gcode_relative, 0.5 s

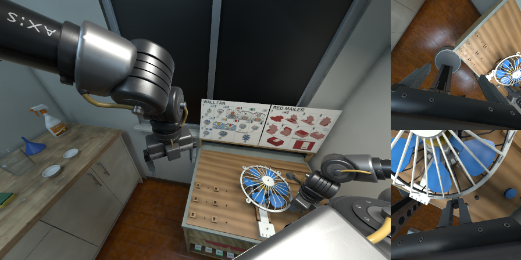R 185 -532 994, 0 0 -100, 21 -98 0, 14. L 382 -61 1303, 0 0 -100, 0 -100 0, 110. Base. Head -22 39. Camera 129 -32 1639, 72 -29 -63, -37 -93 0

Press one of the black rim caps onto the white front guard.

T1 G91 G1 X1.1 Y2.4 Z-10.8 A0.2 B-0.2 C0.0 S0.0
